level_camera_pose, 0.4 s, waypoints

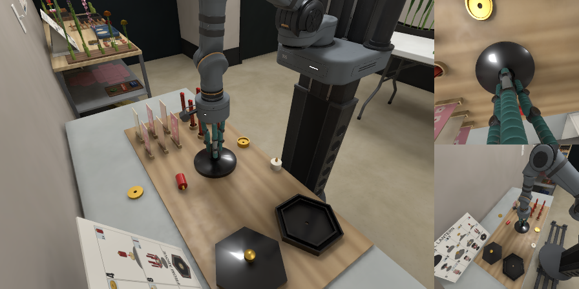R -25 525 615, 0 100 0, 91 0 -41, 28. Base. Camera 594, -2 63 77, 100 3 0
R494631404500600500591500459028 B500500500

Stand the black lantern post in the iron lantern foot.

R494632404500600500591500459043
